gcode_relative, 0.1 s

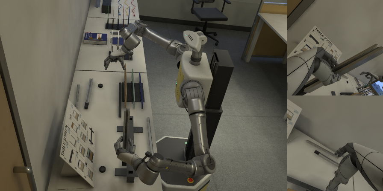R 556 -83 284, 0 0 -100, 100 0 0, 104, tips 9 -10 133, 26 112 135, 7 113 135, -11 44 71. L 431 536 257, 7 -100 -5, -100 -7 3, 22, tips 15 -31 134, 25 -69 136, 8 -70 135, -11 -46 60. Base. Camera 401 1528 1317, -3 -79 -61, -100 -4 9

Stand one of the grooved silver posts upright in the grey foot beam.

T2 G91 G1 X-13.4 Y16.1 Z6.0 A-2.3 B-0.6 C-0.1 S7.2
